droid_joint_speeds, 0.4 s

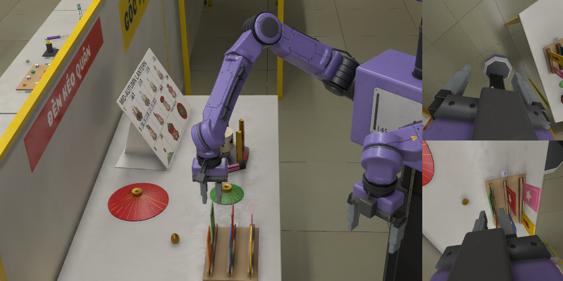R joints 137 31 13 93 -25 -61 171, 534 -329 159, 0 0 -100, -67 74 0, 29. L joints 144 25 38 90 -14 -90 62, 528 181 327, 0 0 -100, 0 -100 0, 94. Torso joints 815. Base. Camera 1454 718 1239, -56 -63 -54, -73 69 -5

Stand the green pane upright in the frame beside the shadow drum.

[-0.17, -0.19, -0.19, -0.05, 0.19, 0.34, -0.29, 0.69, 0.00, 0.00, 0.00, 0.00, 0.00, 0.00, 0.00, 0.00, -0.002, 0.000, 0.000, 0.000]
